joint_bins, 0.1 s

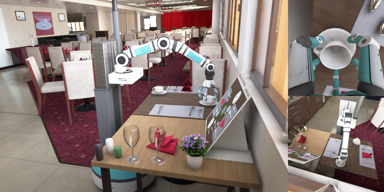R joints -8 64 60 0 56 -136, 747 96 66, 0 0 -100, -81 59 1, 105, tips 0 -61 147, 57 -19 147, 35 48 147, -35 49 147, -57 -19 147. Torso joints 674. Base. Camera 759 -1759 659, -28 91 -30, 96 28 -4

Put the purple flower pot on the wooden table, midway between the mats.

131 120 133 128 131 127 198 128 125 128 131 128 128 130 130 128 127 130 128 125 128 128 128 128 128 128
